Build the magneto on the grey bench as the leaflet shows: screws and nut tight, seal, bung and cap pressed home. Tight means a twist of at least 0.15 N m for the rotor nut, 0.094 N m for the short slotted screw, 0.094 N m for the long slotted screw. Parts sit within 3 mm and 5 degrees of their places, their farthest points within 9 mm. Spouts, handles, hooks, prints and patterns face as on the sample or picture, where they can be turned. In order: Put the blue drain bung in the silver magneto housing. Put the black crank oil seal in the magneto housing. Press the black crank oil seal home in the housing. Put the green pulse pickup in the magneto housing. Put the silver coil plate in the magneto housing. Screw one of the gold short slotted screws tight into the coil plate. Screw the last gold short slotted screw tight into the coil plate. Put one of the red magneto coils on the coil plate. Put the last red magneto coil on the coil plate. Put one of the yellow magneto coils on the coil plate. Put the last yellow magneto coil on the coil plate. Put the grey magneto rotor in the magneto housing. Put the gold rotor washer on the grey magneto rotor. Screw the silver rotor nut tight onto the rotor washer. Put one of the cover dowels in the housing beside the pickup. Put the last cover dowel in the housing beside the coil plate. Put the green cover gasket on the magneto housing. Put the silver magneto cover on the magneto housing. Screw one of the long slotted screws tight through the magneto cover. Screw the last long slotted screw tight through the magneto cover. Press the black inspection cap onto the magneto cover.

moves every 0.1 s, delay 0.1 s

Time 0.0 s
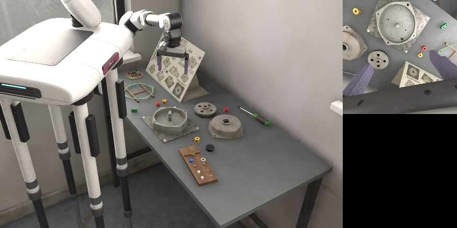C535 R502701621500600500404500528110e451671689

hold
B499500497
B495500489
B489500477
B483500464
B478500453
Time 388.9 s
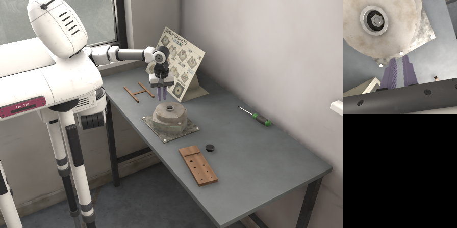C535 R489739626500600500402500478013e402695641

R537493456500507500500
R538497455500507500500
R537500455500506500500
R537500456500506500500
R538500456500506499500
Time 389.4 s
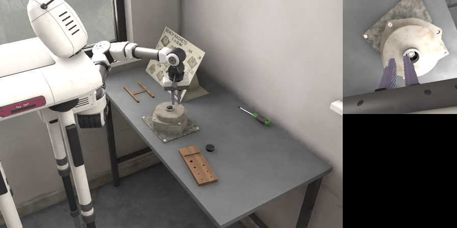C535 R507734604499600501401500488023e426688641

R538500455500506499500
R537500455500507500500
R537500456500507500500
R538501456499506499500
R536503457499506499500
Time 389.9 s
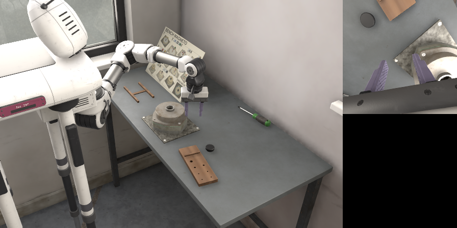C535 R526734581499600501400499500049e454685633

R531508463500505500500
R525515471500504500500
R517523481500503499500
R511529488
R505533494
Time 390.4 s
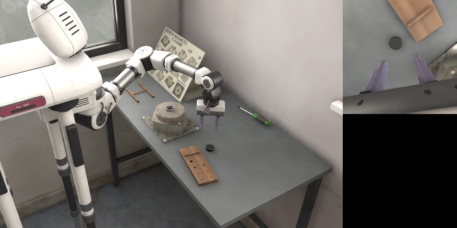C535 R540740564499600501400499508049e473687623

R502534497
R500529500
R500521500
R500511500500501500500
R500504500
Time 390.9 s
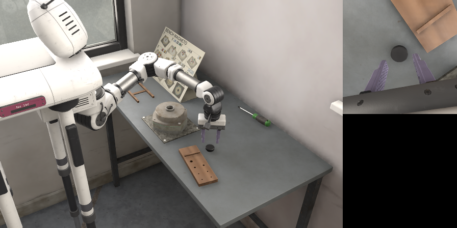C535 R542755562500600501400500508049e476694623

hold
hold
R500504500
R500508499
R500512499
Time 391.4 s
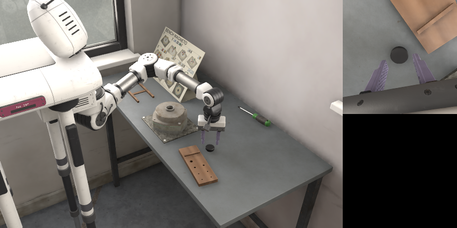C535 R542757562500600501400500509049e476695623

R501513499
R501512500
R500509500
hold
R500502500
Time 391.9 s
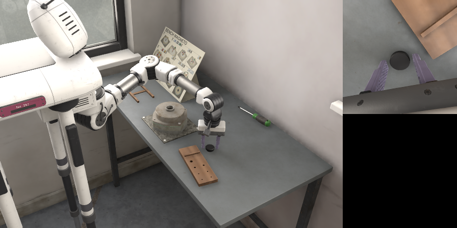C535 R542763562500600501400500509049e477698623

hold
R500500500500499500460
R500500500500499500460
R500500500500500500460
hold
hold
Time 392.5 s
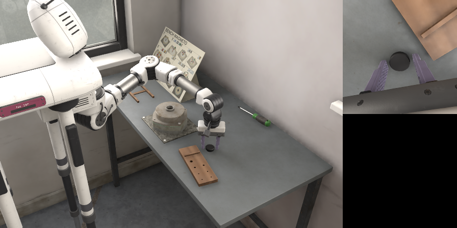C535 R542763562500600501400500509049e477698623

R500500500500500500462
hold
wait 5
R500490500
R500478500
R500464500
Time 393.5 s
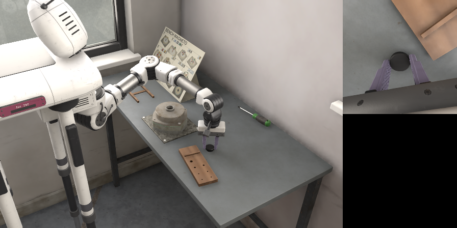C535 R542762562500600501400500509037e477697623

R500455501
R498449503
R493448507
R483456517
R472468528
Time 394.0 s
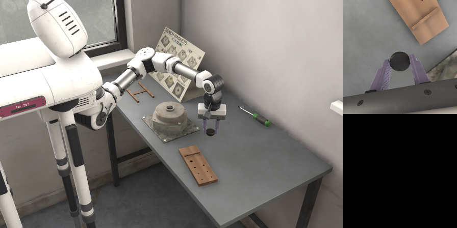C535 R541739563500600500400500509037e474687622

R465484537
R461494541500501501500
R460500542
R460501542
R461501542
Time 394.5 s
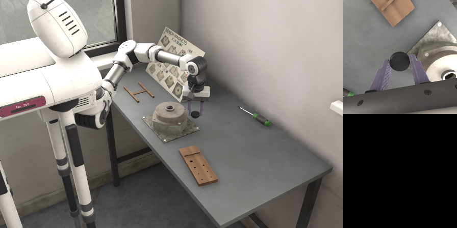C535 R524731581500600501400500510037e452684634

R461500541500501500500
R463501538
R467503535
R473507529
R479510522500501501500
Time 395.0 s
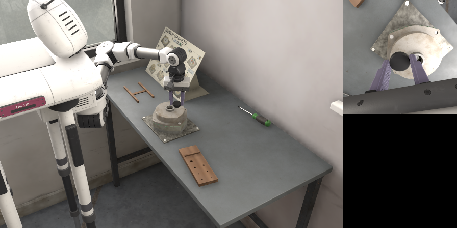C535 R505731602501600501401501511037e426690642

R487513513
R493514507
R498510503
hold
hold
